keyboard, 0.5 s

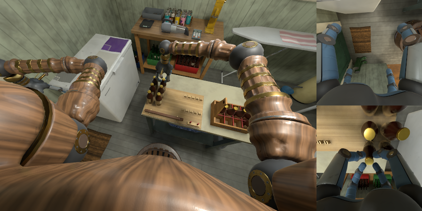R 47 700 619, 0 100 -1, -50 1 87, 37, tips 0 -28 179, 28 0 179, 0 29 179, -28 0 179. L -737 638 379, 0 100 -1, 90 0 44, 195, tips 0 110 179, 110 0 179, 0 -110 179, -110 0 179. Base. Camera 873, 0 89 46, 100 0 0

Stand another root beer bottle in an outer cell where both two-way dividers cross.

R> f8 x28 thumb 0 7 0 index -6 0 0 middle 0 -7 0 ring 3 0 0
